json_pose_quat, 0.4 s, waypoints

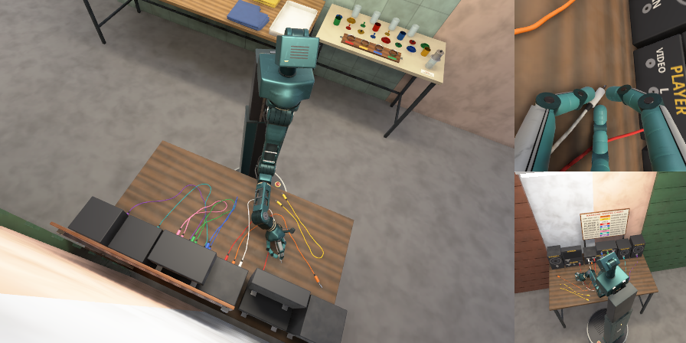R 565 43 19, 79 24 -56, 52 -75 41, 18, tips 0 -17 152, 15 9 152, -16 9 152. Base. Camera 807 -231 1374, -46 12 -88, 6 99 11
{"arm": {"position": [0.565, 0.043, 0.019], "rotation": [0.053, 0.810, 0.351, 0.468], "gripper": 0.018, "thumb": [0.000, -0.017, 0.152], "index": [0.015, 0.009, 0.152], "middle": [-0.016, 0.009, 0.152]}, "base": [0.000, 0.000, 0.000]}

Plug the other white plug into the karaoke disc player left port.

{"arm": {"position": [0.564, 0.043, 0.018], "rotation": [0.052, 0.810, 0.351, 0.466], "gripper": 0.006, "thumb": [0.000, -0.011, 0.152], "index": [0.009, 0.005, 0.151], "middle": [-0.011, 0.006, 0.151]}}
